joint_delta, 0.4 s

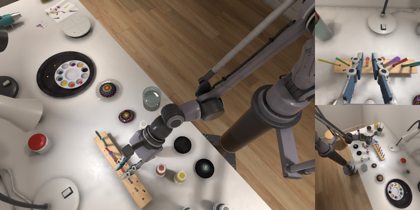R joints -23 32 151 20 49 151, 492 275 137, 51 50 -70, 70 -71 0, 20. Camera 399 363 762, 2 -45 -89, -99 -11 3

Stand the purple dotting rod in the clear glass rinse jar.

R505461461504502494500
